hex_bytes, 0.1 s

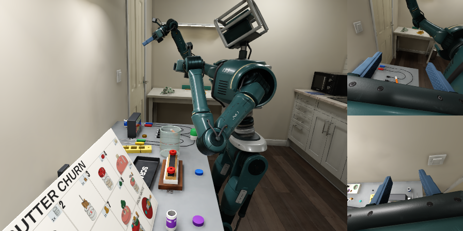R -184 -39 1430, -81 57 -11, -13 0 99, 59. L 64 81 1047, -6 18 98, 99 12 4, 98. Base. Camera 499, 1 28 96, 100 -4 0

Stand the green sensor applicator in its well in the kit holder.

80080080080080080076777580192E7DF72A7A5234800800800
